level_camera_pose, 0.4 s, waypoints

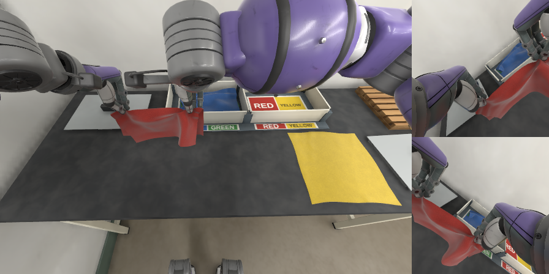R -42 281 300, -1 100 4, -12 -5 99, 0, tips 16 35 123, 21 47 124, 4 44 124, -12 46 122. L -211 281 297, 0 100 5, -8 5 -100, 0, tips 15 -36 123, 22 -49 125, 5 -45 124, -13 -47 122. Base. Head 0 54. Camera 472, 0 81 58, 100 0 0
R489570325499600504488495599000t500500500i500500500m500500500r500500500 L447570324500600505492505400000t500500500i500500500m500500500r500500500 B500500500 E500500

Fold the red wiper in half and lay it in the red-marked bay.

R494571320500600499488501599000t504534483i496479488m501492496 L452572319500600500492500400000t505466483i496523488m500509495
